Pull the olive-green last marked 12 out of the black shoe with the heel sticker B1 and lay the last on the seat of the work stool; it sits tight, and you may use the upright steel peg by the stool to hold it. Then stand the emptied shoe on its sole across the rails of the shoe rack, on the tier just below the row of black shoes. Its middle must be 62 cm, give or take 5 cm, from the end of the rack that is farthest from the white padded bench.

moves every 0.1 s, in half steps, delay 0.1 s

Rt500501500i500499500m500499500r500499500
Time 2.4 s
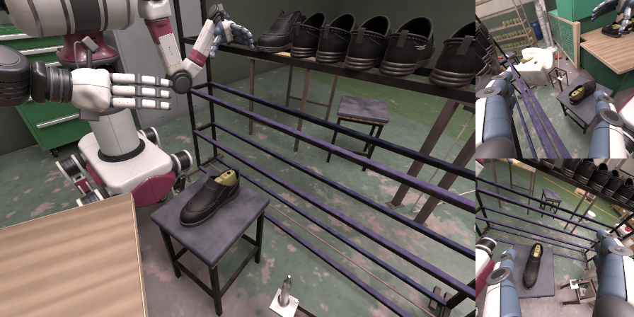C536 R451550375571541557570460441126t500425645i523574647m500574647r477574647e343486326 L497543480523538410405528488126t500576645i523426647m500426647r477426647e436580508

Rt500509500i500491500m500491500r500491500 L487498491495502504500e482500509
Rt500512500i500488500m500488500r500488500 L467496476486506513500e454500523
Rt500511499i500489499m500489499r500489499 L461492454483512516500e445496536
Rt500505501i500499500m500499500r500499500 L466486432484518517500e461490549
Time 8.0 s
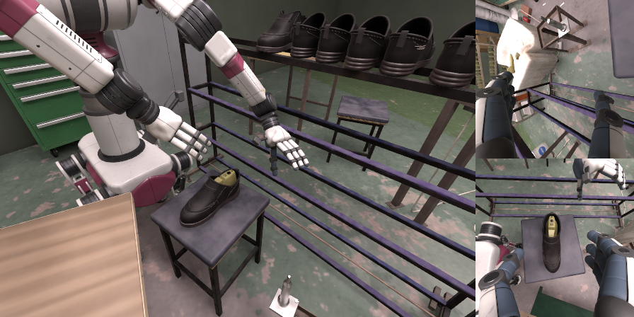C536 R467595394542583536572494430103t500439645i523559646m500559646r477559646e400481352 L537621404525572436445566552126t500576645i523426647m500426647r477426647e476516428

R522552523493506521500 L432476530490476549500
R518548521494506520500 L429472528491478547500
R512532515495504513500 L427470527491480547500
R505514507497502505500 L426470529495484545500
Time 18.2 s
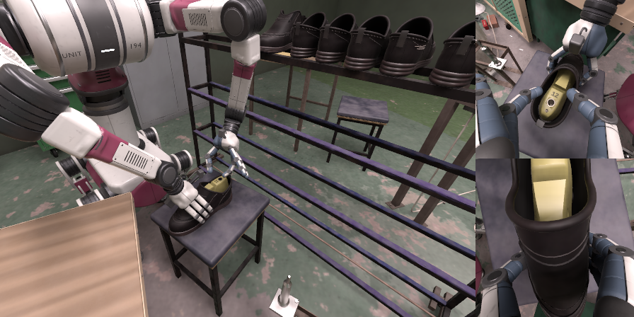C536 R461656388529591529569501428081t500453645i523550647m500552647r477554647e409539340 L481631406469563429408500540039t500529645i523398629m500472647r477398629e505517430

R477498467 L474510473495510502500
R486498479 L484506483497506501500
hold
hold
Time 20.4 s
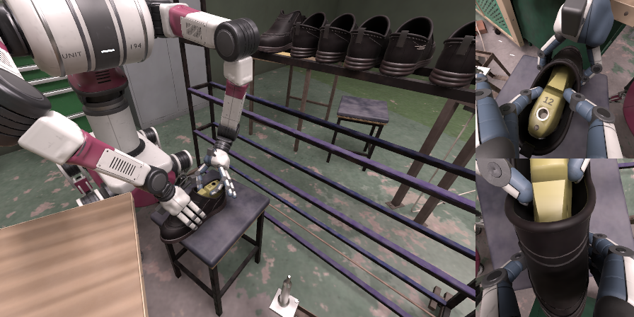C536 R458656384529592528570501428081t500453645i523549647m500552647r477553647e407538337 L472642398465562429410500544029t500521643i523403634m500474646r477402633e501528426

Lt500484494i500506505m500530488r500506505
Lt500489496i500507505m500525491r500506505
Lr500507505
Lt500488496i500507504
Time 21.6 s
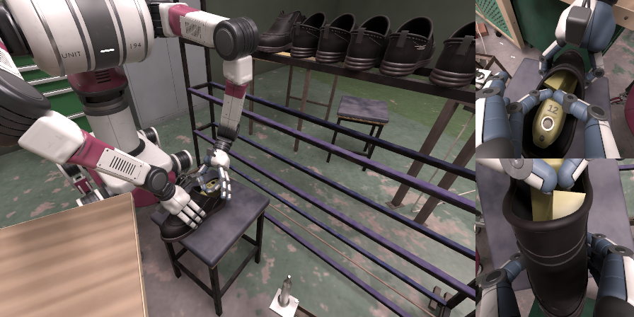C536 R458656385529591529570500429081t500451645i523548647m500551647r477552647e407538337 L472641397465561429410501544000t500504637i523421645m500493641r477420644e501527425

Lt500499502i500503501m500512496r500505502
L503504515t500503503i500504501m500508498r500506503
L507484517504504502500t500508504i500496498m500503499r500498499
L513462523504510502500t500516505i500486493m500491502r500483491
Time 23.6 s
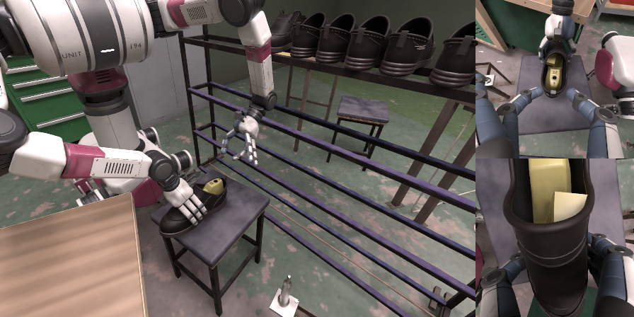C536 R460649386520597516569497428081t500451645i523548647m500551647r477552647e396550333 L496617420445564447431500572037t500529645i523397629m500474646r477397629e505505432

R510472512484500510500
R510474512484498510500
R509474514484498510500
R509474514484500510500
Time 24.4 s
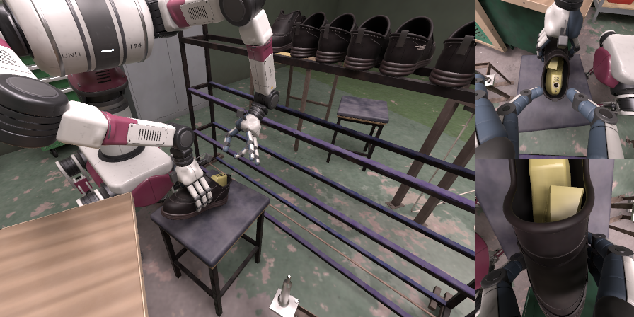C536 R463641390506600494572492431081t500452645i523548647m500551647r477552647e413542344 L496617420445564447431500572037t500529645i523397629m500474646r477397629e505505432

R513480514486500509500
R512482515488500510500
R513482514487498511500
R513482514486498509500
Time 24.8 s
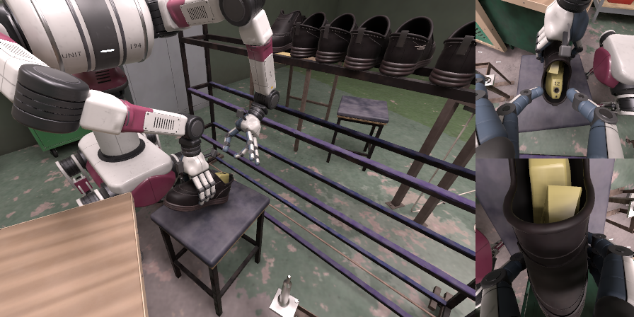C536 R466637393498599484573491432081t500452645i523548647m500551647r477552647e420539352 L496617420445564447431500572037t500529645i523397629m500474646r477397629e505505432

R508486511490500506500
hold
hold
hold
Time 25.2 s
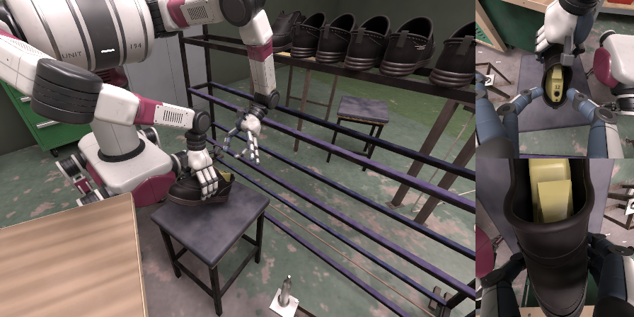C536 R467636394496598480573490433081t500451645i523548647m500551647r477552647e422539356 L496617420445564447431500572037t500529645i523397629m500474646r477397629e505505432

Re491520495
Re480542492
Re475554491
Re476554494
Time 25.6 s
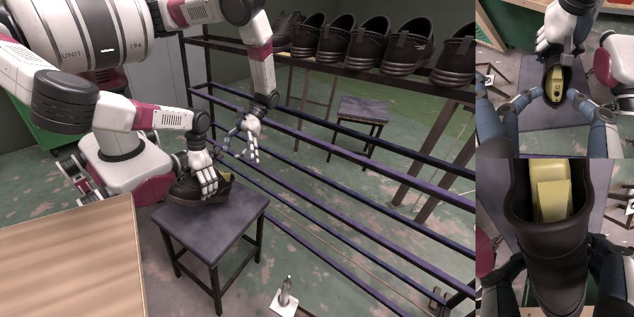C536 R467636394496598480573490433081t500451645i523548647m500551647r477552647e418546354 L496617420445564447431500572037t500529645i523397629m500474646r477397629e505505432

R503494504497498501500e488538505 L507510508501500498500
R505492507494498503500e507512517 L519524519502500496500
R507490513491498504500 L525532525502500496500
R507490513491498504500 L525532525504500497500
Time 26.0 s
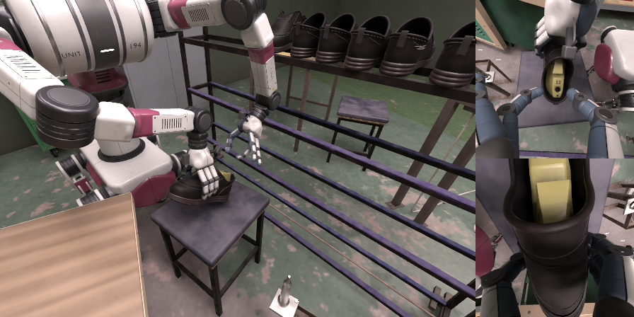C536 R468635395494597477574489434081t500452645i523548647m500551647r477552647e418551356 L499621423446566448431500572037t500529645i523397629m500474646r477397629e507509433

R508490511491496504500 L518520518
R508490511491496504500 L507508508
R508490511491498504500
R506492510491498504500e511508526
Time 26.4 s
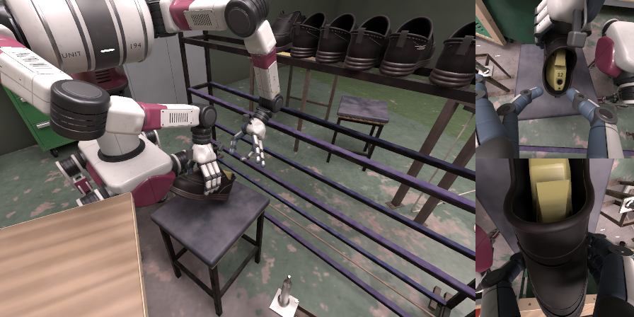C536 R469633397491595470576487436081t500451645i523548647m500551647r477552647e422549362 L501624426446567448431500572037t500529645i523397629m500474646r477397629e508512435

R505494507494498503500
hold
hold
R493506492507502495500
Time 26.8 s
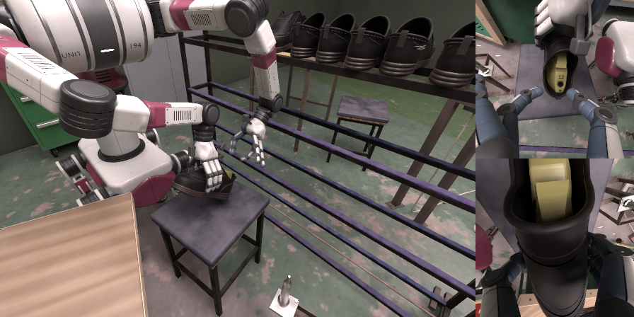C536 R470632398490594467577486437081t500452645i523548647m500551647r477552647e422551364 L501624426446567448431500572037t500529645i523397629m500474646r477397629e508512435

R486514484516502490500
R483518477520504488500
R482520479523504487500
R482522479524504485500
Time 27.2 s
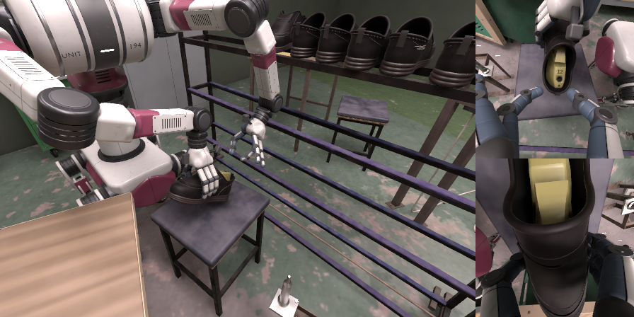C536 R466637393499599483573489433081t500452645i523548647m500551647r477552647e414553352 L501624426446567448431500572037t500529645i523397629m500474646r477397629e508512435

R483524477524504485500 L497500496
R483526477525504486500 L485504485
R484528478525504486500 L471506473497500501500
R485526481523502487500 L464508465496500503500
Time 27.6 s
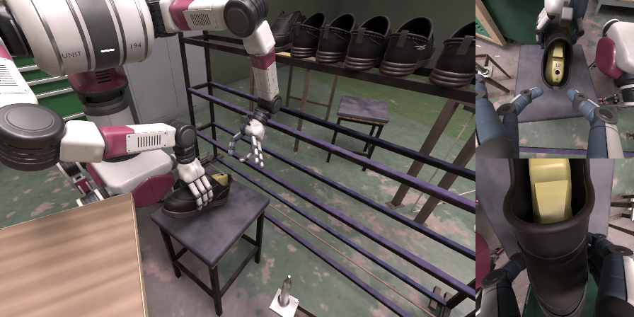C536 R463643389509600499571493430081t500451645i523548647m500551647r477552647e401557341 L498624423446566448431500572037t500529645i523397629m500474646r477397629e507512433

R486526484521502486500 L464510465495500504500
R488526485521502486500 L464512465495500504500
R488526485522502489500e445526480 L465512468495500504500
R490522485519502490500e451524486 L468514467495498504500
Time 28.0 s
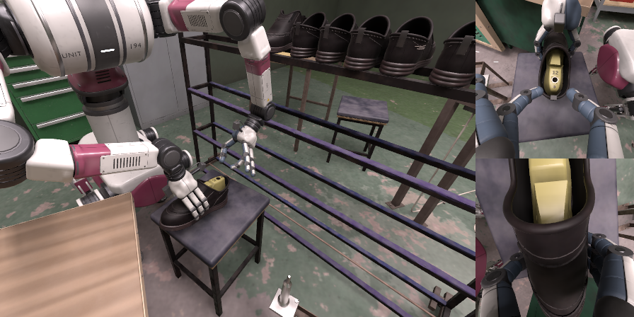C536 R460649386518597515569498428081t500452645i523548647m500551647r477552647e389562336 L490627415444563446431500572037t500529645i523397629m500474646r477397629e505515430

R490518488516502490500e461516488 L467516469495500506500
R493508492510500494500e477506492 L468516470495500506500
R497500496e493500496 L470518471495500506500
Re501498498 L473520474495500506500
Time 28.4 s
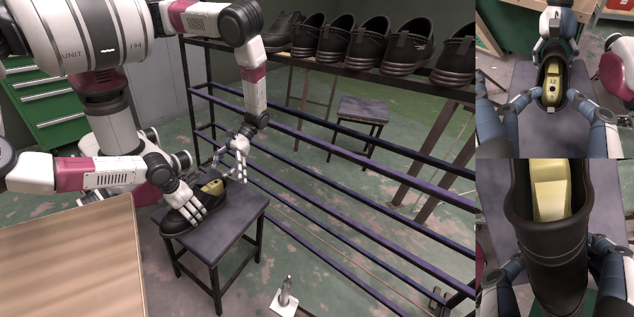C536 R459652385523595523569501428081t500452645i523548647m500551647r477552647e384564334 L483630408441558444431500572037t500529645i523397629m500474646r477397629e503519428

L475520478493500505500
L485510485495498504500
hold
L500500500500500500500
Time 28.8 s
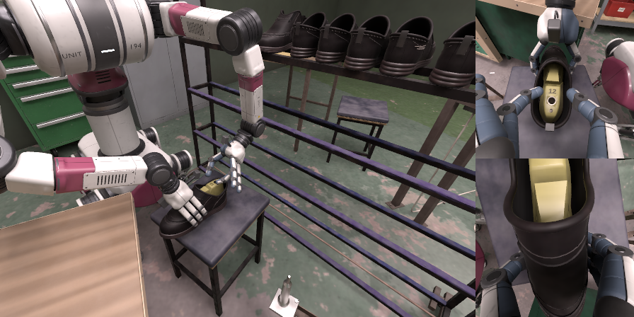C536 R459652385523595523569501428081t500452645i523548647m500551647r477552647e384564334 L480633405440554442430500572037t500529645i523397629m500474646r477397629e503523427

hold
L498502499t500499500
L490510493t500495499i500501501m500506499r500501501
L483520484t500498500i500500501m500502500r500500499
L481524481497500501500t500494498i500502502m500508498r500501501
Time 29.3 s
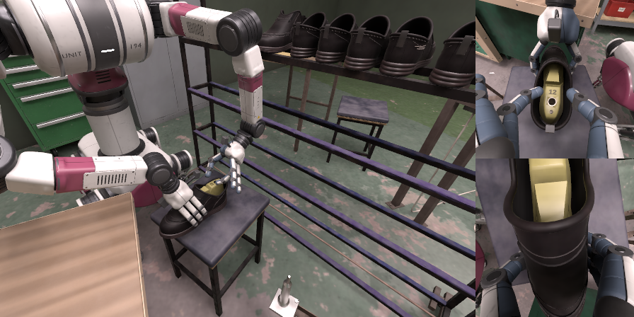C536 R459652385523595523569501428081t500452645i523548647m500551647r477552647e384564334 L479635404440555442430500572033t500527645i523398629m500476646r477398629e502526426

L481520481t500501500i500499500m500499501r500499499
L482514482t500501500r500497497
L482508484i500498498m500497501r500498498
L483504484r500498498
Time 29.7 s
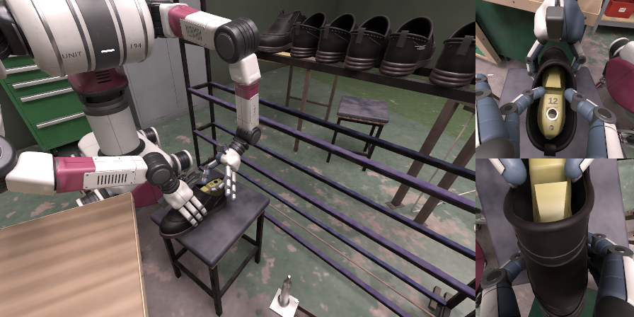C536 R459652385523595523569501428081t500452645i523548647m500551647r477552647e384564334 L475639399439553441431500572032t500526644i523398630m500476647r477399631e500529425

L484502487
L487504495r500497497
L490506502
L495510502
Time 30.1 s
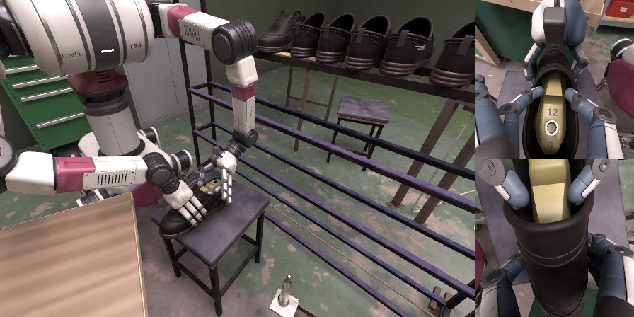C536 R459652385523595522569500428081t500451645i523548647m500551647r477552647e384564334 L472639398439554441430500572032t500524644i523397629m500475647r477399631e499529424

L498512499t500503501
Lt500504502
hold
Lt500505502
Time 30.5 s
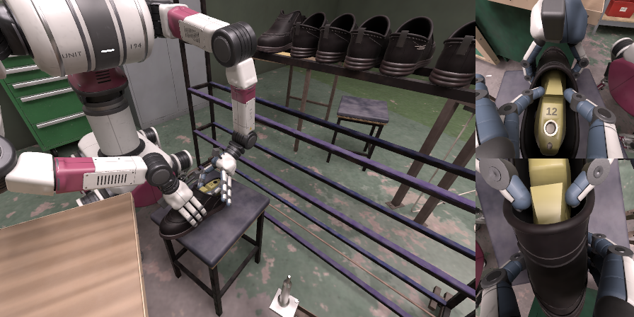C536 R459653385523595523569501428081t500451645i523548647m500551647r477552647e384564334 L472641397439553441430500572030t500524645i523397629m500476646r477399631e499531424

hold
Lt500496499i500501501m500508498r500498498
Lt500480493i500505504m500529488r500501501
Lt500468484i500506505m500545473r500504503
Lt500465480i500506505m500549467r500506505
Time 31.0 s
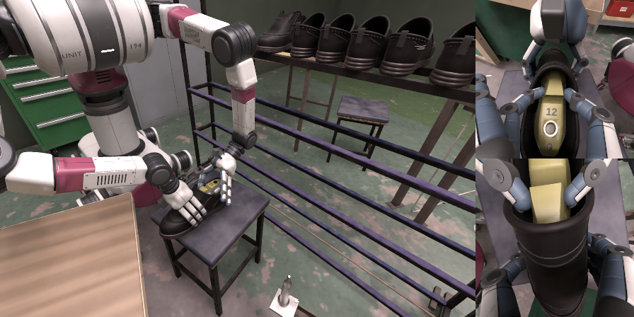C536 R459652385523595523569501428081t500451645i523548647m500551647r477552647e384564334 L472641397439553441430500572026t500522644i523401632m500479646r477401633e499531424

Lt500465481i500506505m500549467r500507505
Li500506505r500506505
Li500507505r500506504
Li500507504r500506504
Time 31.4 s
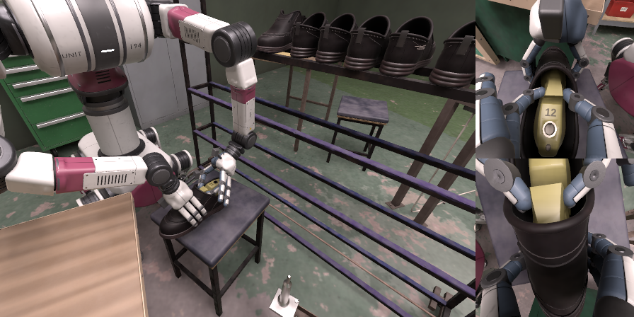C536 R459652385523595523569501428081t500451645i523548647m500551647r477552647e384564334 L472641397440553441430500572025t500521643i523407637m500479645r477409638e499531424

hold
Li500506504r500505503
Li500507504
L500500500
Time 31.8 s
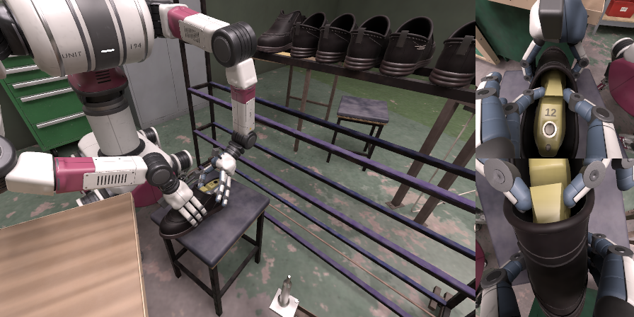C536 R459652385523595523569501428081t500452645i523548647m500551647r477552647e384564334 L472641397440553441430500572025t500521643i523415642m500479645r477414642e499531424

L506488505503500499500i500503501r500502501
L511474510505500496500i500503501r500502501
L515468515505500494500t500470485i500503501m500546472r500503501
L518470516505500494500t500474488i500505502m500540478r500503502
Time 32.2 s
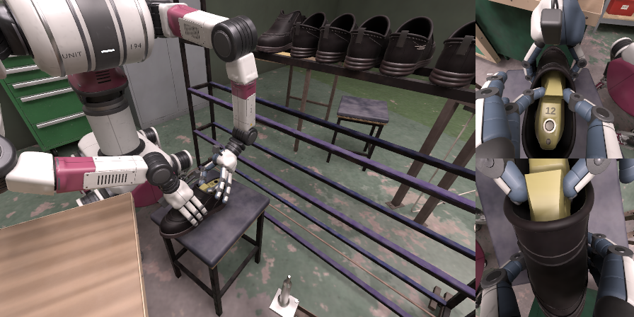C536 R459652385523595523569501428081t500452645i523548647m500551647r477552647e384564334 L474636400442557443430500571025t500521643i523421644m500479645r477418643e499525423

L519470519507500495500t500480492i500507503m500533485r500505503
L518468518507500495500t500483494i500505502m500528488
L516466517505502494500t500479492i500501501m500534484r500501500
L518468516505502494500t500476490i500498499m500539480r500498498
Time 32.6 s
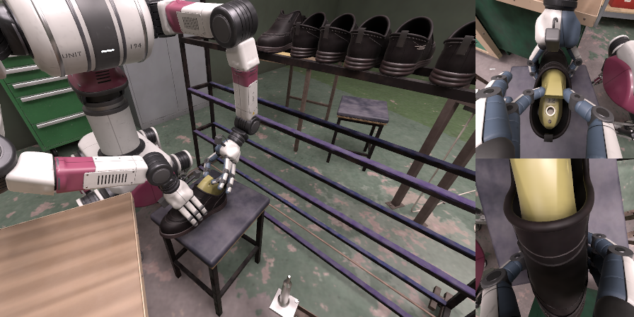C536 R459652385523595523569501428081t500452645i523548647m500551647r477552647e384564334 L478630403444562445430500572025t500521644i523426646m500478646r477421646e499516423

L519470519507500495500t500472487m500543476
L523472521507500495500t500469484i500498499m500546471r500501500
L524472524505500494500t500466481m500549466r500503501
L527474526505500494500
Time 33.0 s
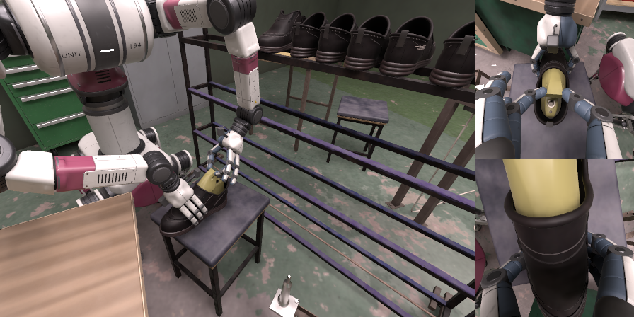C536 R459652385523595522569500428081t500452645i523548647m500551647r477552647e384563334 L482623408447567449430500572000t500510640i523423645m500499638r477421645e498508423

L526478527507500495500t500471484m500538472
L521474520505500494500t500475486m500530480
L519474519505500496500t500508505i500475484m500489509r500475484
L511484513504500497500t500505505m500491508
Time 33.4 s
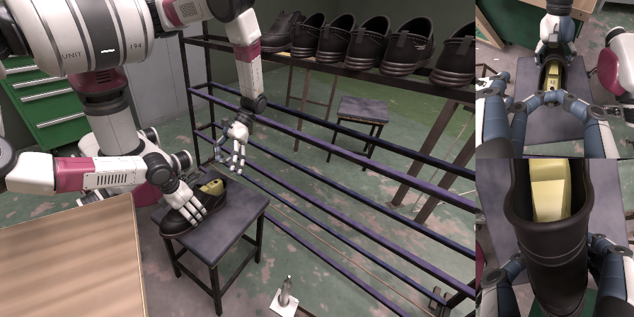C536 R459652385523595523569501428081t500452645i523548647m500551647r477552647e384564334 L487618412449571451430500572000t500510641i523418643m500498640r477417643e498501424

Lt500503504m500494506
Lt500499502m500499503
Lt500496501m500503501
Lt500495500m500505500
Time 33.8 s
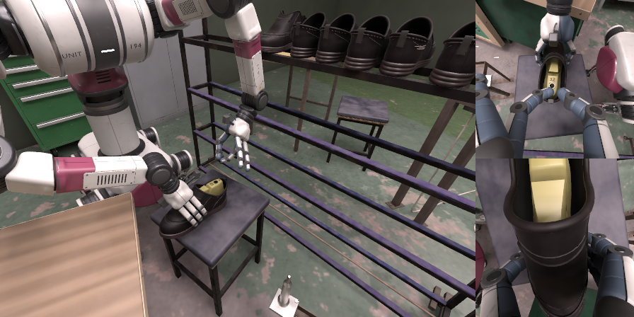C536 R459652385523595523569501428081t500452645i523548647m500551647r477552647e384564334 L487618412450572451430500572001t500511645i523398630m500493647r477398629e497500424

L496504498499500502500t500505500i500499499m500492500
L491520491495500504500t500515500m500483500
L485536485492500507500t500518500m500480500
L482542484491500509500
